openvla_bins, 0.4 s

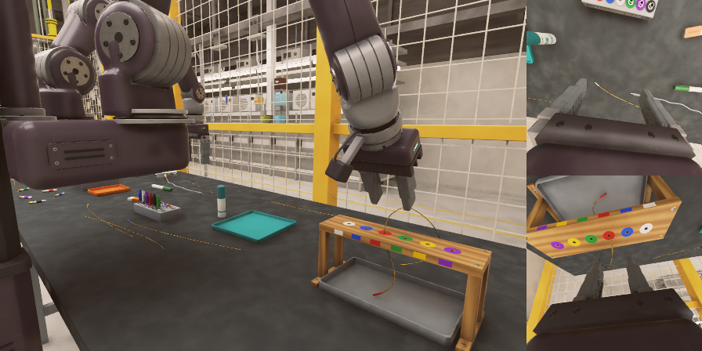R 210 34 490, 40 73 55, -72 -13 69, 42. L -236 -57 1053, 0 98 18, -75 -12 65, 94. Base. Camera 295, -1 -98 -19

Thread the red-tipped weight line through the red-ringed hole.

109 94 103 128 128 128 114 127 128 128 128 128 128 255 128 128 128
